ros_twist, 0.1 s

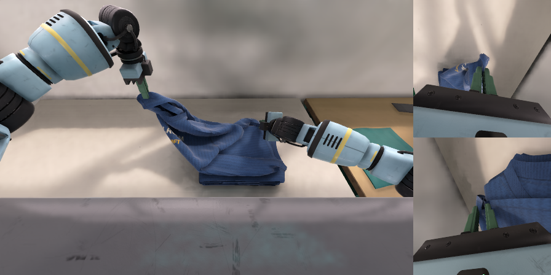R 586 -252 895, 73 9 -68, -68 5 -73, 15. L 558 213 1084, 0 -1 -100, 100 1 0, 4. Base. Head 0 52. Camera 93 0 1431, 62 0 -79, 0 -100 0

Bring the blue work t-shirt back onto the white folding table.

right_twist: {linear: {x: -0.009, y: -0.002, z: 0.000}, angular: {x: 0.00, y: 0.00, z: 0.00}}
right_gripper: {position: 0.008}
left_twist: {linear: {x: 0.000, y: 0.000, z: 0.000}, angular: {x: 0.00, y: 0.00, z: 0.00}}
left_gripper: {position: 0.004}
cmd_vel: {linear: {x: 0.000, y: 0.000}, angular: {z: 0.00}}
head: {pan: 0.00, tilt: 0.00}
